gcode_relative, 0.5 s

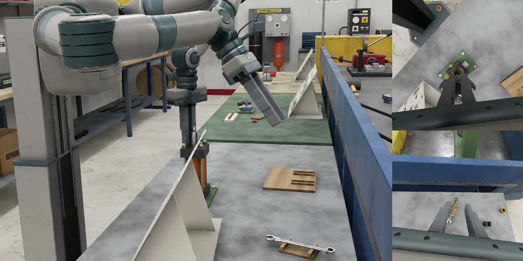R 654 -342 333, 57 -10 -82, -18 -98 0, 38. L 371 0 188, 0 0 -100, 61 79 0, 13. Base. Camera 676 -1420 561, -19 95 -23, 98 19 -3

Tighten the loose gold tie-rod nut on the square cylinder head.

T2 G91 G1 X0.4 Y-0.6 Z0.0 A0.1 B0.1 C-11.5 S0.1
